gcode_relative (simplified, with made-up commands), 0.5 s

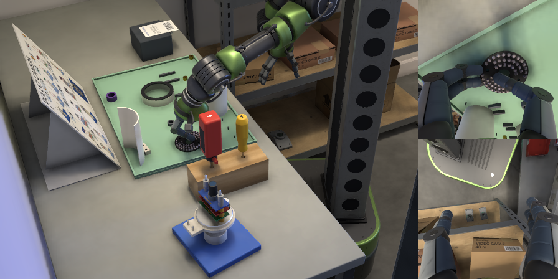R 115 -246 655, 6 15 -99, 91 40 12, 126, tips 0 -75 146, 12 74 147, -12 74 147. L 390 391 877, -11 -6 -99, 98 -15 -10, 17, tips 0 17 129, 12 -17 130, -12 -18 131. Base. Camera 298 1639 1902, 4 -77 -63, -100 -1 -4

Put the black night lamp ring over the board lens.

T2 G91 G1 X-8.4 Y0.1 Z23.8 A0.4 B-1.5 C-4.7 S1.0
